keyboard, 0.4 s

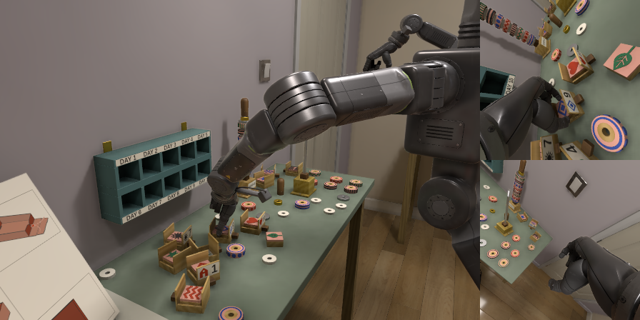R 532 95 1410, 0 100 0, -94 0 34, 35, tips 15 13 124, 15 81 126, 6 43 74, -10 40 66, -22 39 59. L -53 463 888, -27 96 6, -20 1 -98, 25, tips 14 -19 124, 15 -72 125, 6 -45 62, -10 -43 55, -22 -42 50. Base. Camera 499, 0 29 96, 100 1 0

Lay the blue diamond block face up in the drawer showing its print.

L> f2 z2 thumb -1 16 3 index -2 -16 3
